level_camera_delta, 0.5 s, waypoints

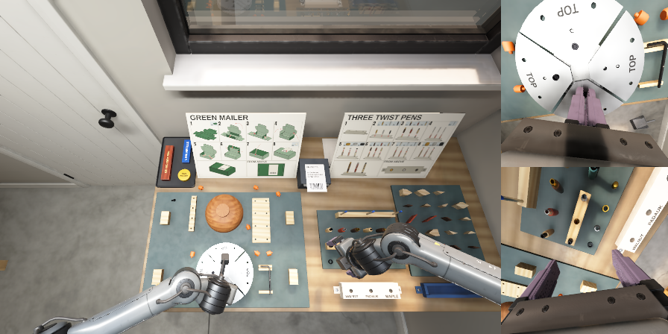R 299 824 3, 0 100 0, 51 0 -86, 94. L -91 876 -88, 0 100 0, 94 0 -35, 8. Base. Head 0 69. Camera 1813, 0 93 36, 100 0 0

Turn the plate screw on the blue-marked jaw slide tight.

R500500500 L500500500500526500492
